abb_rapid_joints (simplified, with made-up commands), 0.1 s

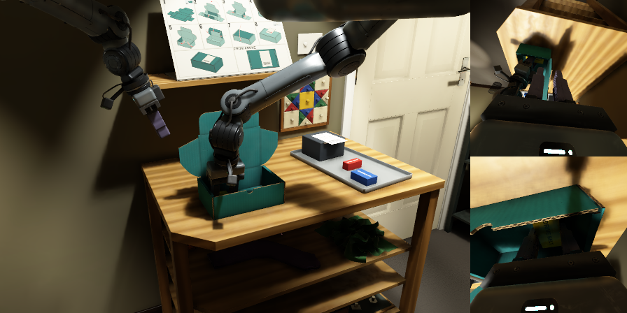R joints 46 -3 -95 57 -50 -46 138, 411 72 828, 24 -1 -97, 3 100 0, 43. L joints 78 51 -101 97 -56 5 43, 473 216 1033, -1 -36 -93, 100 -2 0, 22. Torso joints 775. Base. Camera -427 384 1308, 86 -36 -37, -40 -92 -3
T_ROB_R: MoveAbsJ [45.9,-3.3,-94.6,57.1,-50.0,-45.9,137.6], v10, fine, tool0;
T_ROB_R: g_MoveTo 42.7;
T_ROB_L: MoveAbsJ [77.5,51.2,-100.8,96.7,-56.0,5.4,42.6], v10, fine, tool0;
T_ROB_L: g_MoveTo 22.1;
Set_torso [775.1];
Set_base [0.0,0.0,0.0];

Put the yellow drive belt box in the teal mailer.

T_ROB_R: MoveAbsJ [45.8,-3.4,-94.7,56.8,-49.6,-45.7,137.3], v30, fine, tool0;
T_ROB_R: g_MoveTo 33.0;
Set_base [0.0,-0.2,0.0];
